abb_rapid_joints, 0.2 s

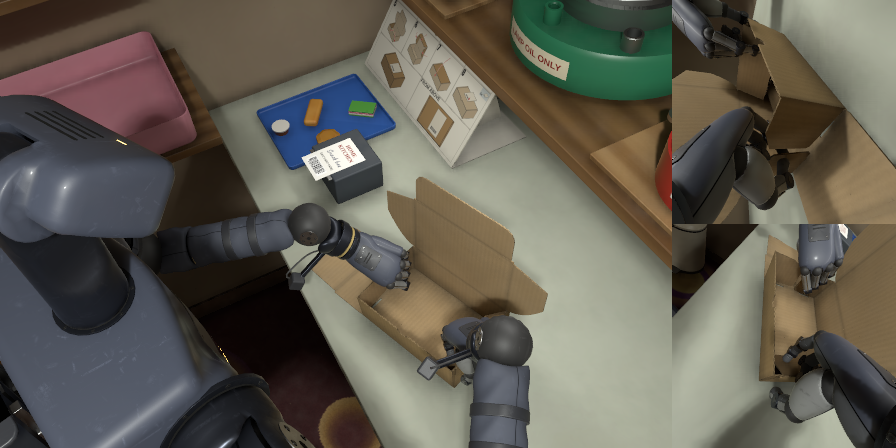R joints 20 34 -33 109 54 -80 -28, 441 -147 57, -6 -14 -99, 38 91 -16, 19, tips 17 32 122, 17 88 125, 6 43 69, -10 41 63, -21 39 57. L joints 13 25 -35 104 37 -50 -61, 509 74 30, 58 5 -81, -9 100 -1, 0, tips 15 -37 106, 19 -49 108, 7 -45 62, -10 -43 56, -22 -41 51. Torso joints 755. Base. Camera 42 -448 1064, 35 52 -78, 76 -65 -10
T_ROB_R: MoveAbsJ [20.4,33.8,-32.7,108.8,53.6,-80.4,-27.9], vmax, fine, tool0;
T_ROB_R: g_MoveTo 18.9;
T_ROB_R: Set_thumb [16.9,31.8,121.8];
T_ROB_R: Set_index [17.3,88.3,124.8];
T_ROB_R: Set_middle [6.1,43.2,69.4];
T_ROB_R: Set_ring [-9.9,41.0,62.7];
T_ROB_R: Set_little [-21.0,39.2,57.2];
T_ROB_L: MoveAbsJ [12.7,25.2,-35.5,104.5,36.9,-49.9,-60.8], vmax, fine, tool0;
T_ROB_L: g_MoveTo 0.0;
T_ROB_L: Set_thumb [15.4,-36.9,106.5];
T_ROB_L: Set_index [19.4,-49.4,108.1];
T_ROB_L: Set_middle [6.6,-45.2,62.0];
T_ROB_L: Set_ring [-10.3,-43.3,56.1];
T_ROB_L: Set_little [-22.4,-41.4,50.7];
Set_torso [755.1];
Set_base [0.0,0.0,0.0];

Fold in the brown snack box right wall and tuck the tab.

T_ROB_R: MoveAbsJ [24.9,33.2,-34.5,102.6,59.3,-81.5,-38.8], vmax, fine, tool0;
T_ROB_R: g_MoveTo 18.0;
T_ROB_R: Set_thumb [16.7,32.3,122.0];
T_ROB_R: Set_index [23.3,86.3,124.8];
T_ROB_R: Set_middle [6.1,43.3,70.2];
T_ROB_R: Set_ring [-10.0,41.2,62.6];
T_ROB_R: Set_little [-21.4,39.2,57.8];
T_ROB_L: MoveAbsJ [12.5,25.1,-35.8,103.3,37.0,-49.6,-61.1], vmax, fine, tool0;
T_ROB_L: Set_thumb [19.6,-55.7,95.4];
T_ROB_L: Set_index [23.3,-33.2,95.0];
T_ROB_L: Set_middle [6.6,-44.6,63.5];
T_ROB_L: Set_ring [-10.4,-43.5,56.2];
T_ROB_L: Set_little [-21.9,-41.4,51.2];
